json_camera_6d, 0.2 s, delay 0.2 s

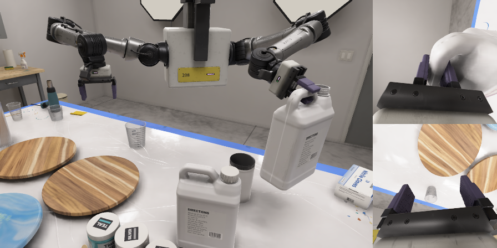R -313 -104 869, -1 91 41, -98 7 -18, 94. L 331 -80 647, 58 61 -54, -23 76 61, 25. Base. Camera 691, 1 -91 -41
{"right": {"position": [-0.313, -0.104, 0.869], "rotation": [0.196, 0.404, -0.893, -0.980, 0.073, -0.183], "gripper": 0.094}, "left": {"position": [0.331, -0.080, 0.647], "rotation": [-0.780, 0.232, -0.581, -0.231, 0.756, 0.612], "gripper": 0.025}, "base": [0.000, 0.000, 0.000]}

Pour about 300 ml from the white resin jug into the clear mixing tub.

{"right": {"position": [-0.312, -0.104, 0.866], "rotation": [0.196, 0.402, -0.894, -0.980, 0.072, -0.183], "gripper": 0.094}, "left": {"position": [0.264, -0.110, 0.679], "rotation": [-0.921, 0.145, -0.361, -0.144, 0.736, 0.662], "gripper": 0.000}, "base": [0.000, 0.000, 0.000]}
